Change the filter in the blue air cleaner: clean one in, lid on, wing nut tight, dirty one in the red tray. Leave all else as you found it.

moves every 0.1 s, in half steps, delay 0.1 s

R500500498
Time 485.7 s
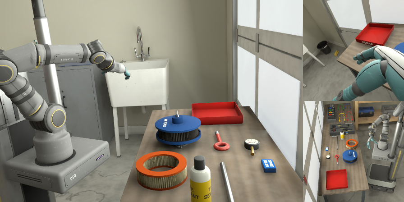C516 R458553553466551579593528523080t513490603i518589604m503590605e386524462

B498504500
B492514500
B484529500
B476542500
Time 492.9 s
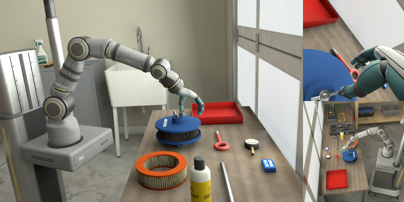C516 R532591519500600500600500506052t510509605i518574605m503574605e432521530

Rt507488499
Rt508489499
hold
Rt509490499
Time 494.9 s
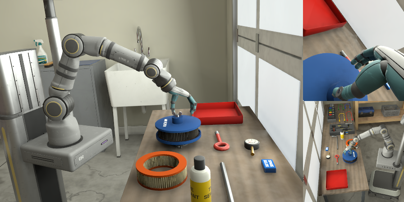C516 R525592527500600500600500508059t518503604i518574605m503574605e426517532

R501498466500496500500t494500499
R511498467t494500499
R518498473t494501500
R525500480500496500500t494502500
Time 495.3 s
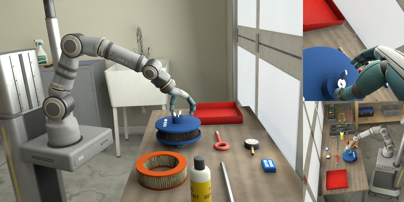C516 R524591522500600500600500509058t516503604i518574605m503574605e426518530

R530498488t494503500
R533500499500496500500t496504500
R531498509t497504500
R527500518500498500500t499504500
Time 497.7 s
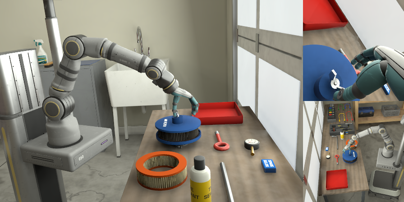C516 R527591521500600500598500518062t514499604i518574605m503574605e429519528

R528500516500496498500t497506500
R521500523t499507500
R513498530t500507500
R503498531500498500500t502507500
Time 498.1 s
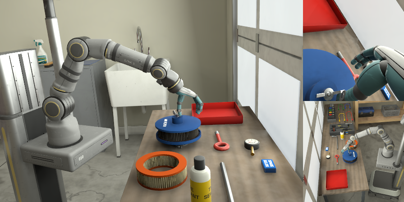C516 R531591522500600500598500520060t509501604i518574605m503574605e433521528

R495498532500496500500
R486500528t504505501
R478500525t505503501
R471500518500498500500t506502501
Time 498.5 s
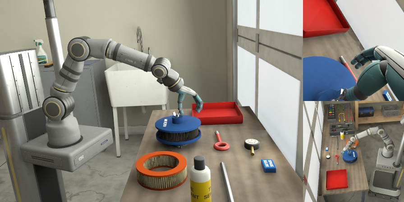C516 R531591527500600499598500522055t508507604i518574605m503574605e432521529

R466500509t507500501
R466500499500498500500t507497501
R467500489502498500500t505495500
R475500478500496500500t503494500
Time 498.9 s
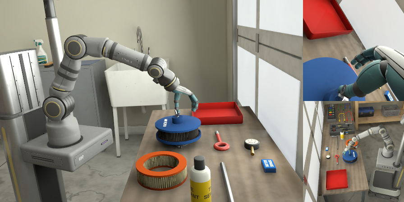C516 R527591529500600499597500523050t513511605i518574605m503574605e429519530

R480500471t501493500
R491500466t499493500
R497498467500498500500t498493499
R502498476t496494499
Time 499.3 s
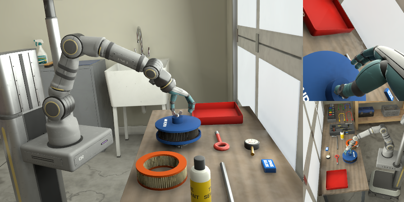C516 R524591526500600499597500524055t518507605i518574605m503574605e426518529

Rt495495499
Rt494497499
Rt494499499
Rt494500500
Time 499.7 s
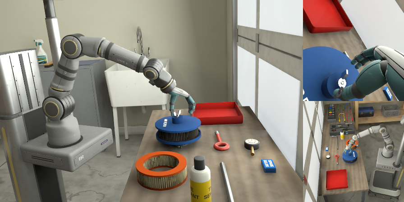C516 R524591523500600499597500525060t516501604i518574605m503574605e427518528

Rt495501500
Rt495502500
Rt496503500
R501500496t496503500
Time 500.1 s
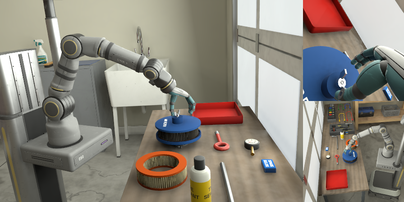C516 R524591523500600499597500525060t513501604i518574605m503574605e427518528

R508500489500498500500t497503500
R517500484t497503500
R525500484500496500500t498503500
R530498488t498504500
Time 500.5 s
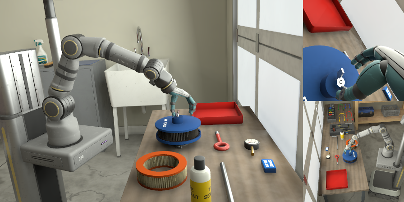C516 R525591522500600499597500525058t512503604i518574605m503574605e428518527

R531498499502496500500
R531498509
R526500518500496500500t499504500
R521500523
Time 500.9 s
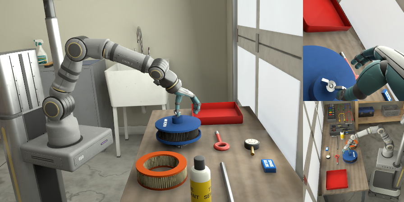C516 R529591521500600500596500527058t511503604i518574605m503574605e432521526

R512500528500496500500t501505500
R505498531
R495498532t504504501
R486498528500498500500
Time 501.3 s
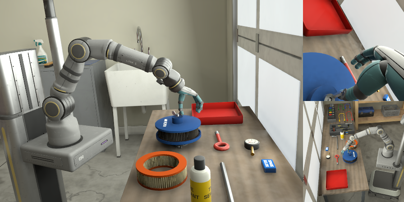C516 R532591525500600500596500529055t509506604i518574605m503574605e434522527

R476500525t505501501
R471500518500496500500t505499500
R469500507t506498500
R468500497t506497500
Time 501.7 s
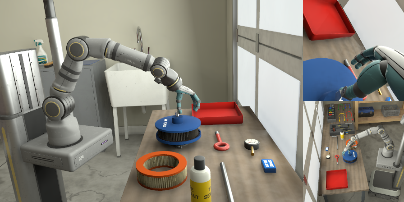C516 R529591530500600500595500530052t510509605i518574605m503574605e431520529

R470500487500498500500t505495500
R473500480500498500500t503494500
R482498471t501494500
R489498468500496500500t499494500
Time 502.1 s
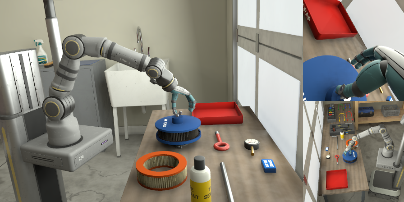C516 R525591529500600499595500531053t516508605i518574605m503574605e428518528

R499498465t497494500
R509500467t496495499
R518500473500498500500t495496499
R524500477500498500500t494497499
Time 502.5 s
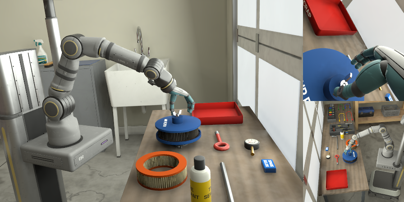C516 R524591524500600499594500533058t517504605i518574605m503574605e427518527

R528498486500496500500t494499500
R531498495t494501500
R531498507500496500500t494503500
R528500516t500503500
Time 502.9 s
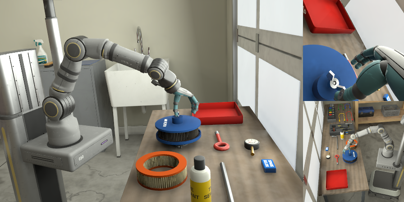C516 R528591522500600499594500534061t512501604i518574605m503574605e431521525

R521500523t502503500
R512498528500496498500
R503498531
R493498531
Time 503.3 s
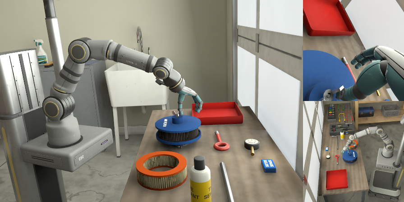C516 R532591525500600499594500535058t512504604i518574605m503574605e434522526

R486500526500498500500
R478500523
R474498514500496500500
R469498507
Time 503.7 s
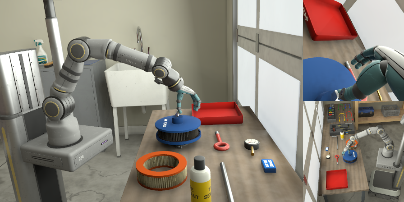C516 R530591529500600499593500537057t512504604i518574605m503574605e432521527

R468498495500496500500
R470498487
R475498480
R482500475502496500500
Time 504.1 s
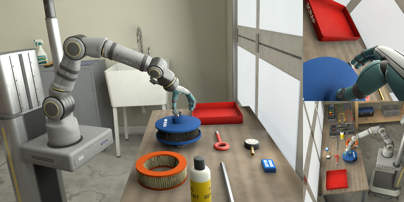C516 R525591530501600499592500539057t512504604i518574605m503574605e429519527

R490498470
R499500467
R509500469500498500500
R516500472
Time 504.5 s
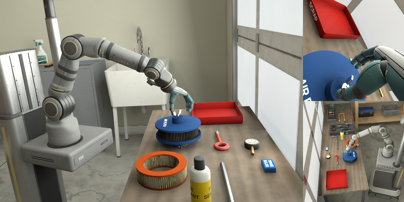C516 R523590526501600500592500540057t512504604i518574605m503574605e427519526

R521498481500498500500
R520500487
R515498492
R509500493
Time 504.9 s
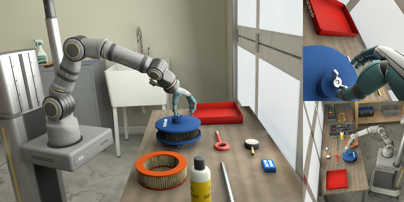C516 R526590523500600500591500541057t512504604i518574605m503574605e430520524

R496500485
R481502481t500504500i500496500m500497500
R458504496t500510500i500490500m500491500
R445506514t500502500i500498500m500497500
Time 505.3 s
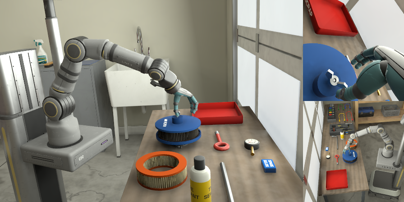C516 R526591521500600500591500541056t513505604i518573605m503574605e431521524

R454504521t501513499i500492500m500496499
Rt500502500i500497500m500497500
Rt500504500i500495500m500495500
R498500502t500502500i500497500m500495500
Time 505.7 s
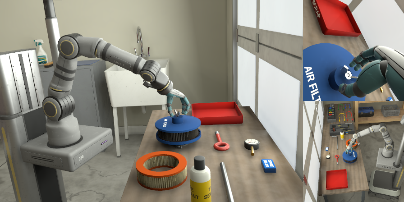C516 R519591523501600500591499541039t513515604i518565605m504567605e425517525

Rt500507500i500495500m500498500
Rt500499500i500500501
R500500500500502500500t500503500i500497500m500495500
R500500502500506500500t500503500i500497500m500498500
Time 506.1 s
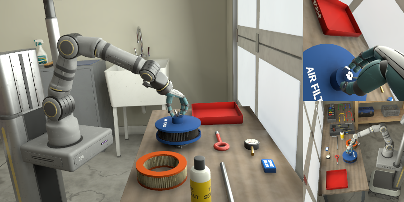C516 R519592523500600500591500541032t513518604i518561605m504564605e425517526

Rt501509499i500494499m500497500
R502500502500506500500t500503500i500495500m500496500
Rt500503500i500495500m500495500
Rt499502501i500496500m500495500
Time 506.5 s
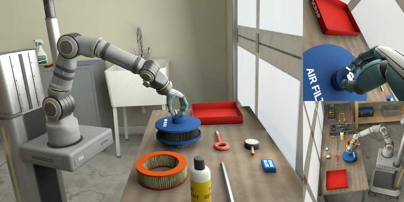C516 R519592524500600500592500539023t513523604i518557605m504560605e424517526

Ri500495500m500495500
Rt500503500i500495500m500495500
Rt500505500i500495500m500495500
Rt500505500i500495500m500495500
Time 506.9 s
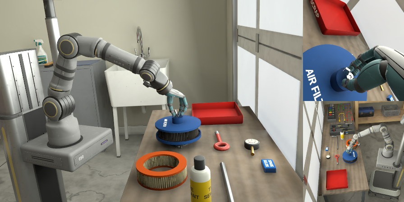C516 R519592524500600500593500538015t513524605i518551605m504553605e424517526

Rt500499500i500495500m500495500
Rt500499500i500499500m500495500
Rt500505499i500498499m500500499
R498500498t501511497i500496498m500500499
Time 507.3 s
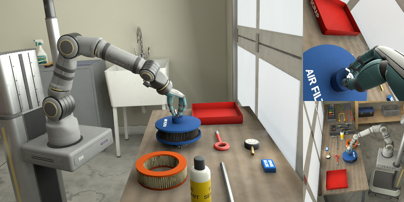C516 R519592524500600500592500538011t513524605i518547606m504548606e424517526

Rt501513497i500495498
Rt501510497m500498499
R500496498i499494498m500497499
R500488498
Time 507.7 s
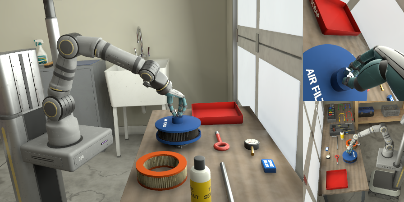C516 R519592524500600500592500538008t513528605i518547605m503550605e424517526

R500480498
R500470498
R500472498
R500480500t500509497m500496498
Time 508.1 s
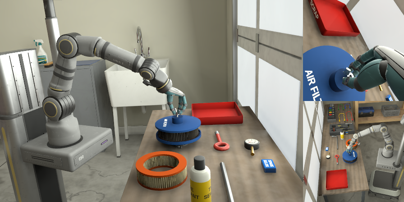C516 R519589524500600500593500538008t513528604i518548605m503549605e424517526

Rt500510497i500493497
hold
hold
R504476474500492500500
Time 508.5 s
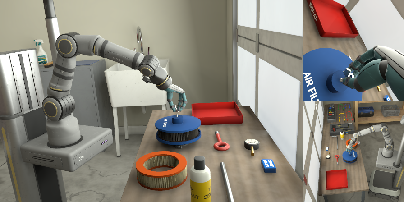C516 R519587524500600500592500538008t513528604i518547605m503549605e423516527

R509460445500482500500t501510497
R518464398500468500500m501495498e545528458
R523488362500456500500t501511497
R528528344500446500500
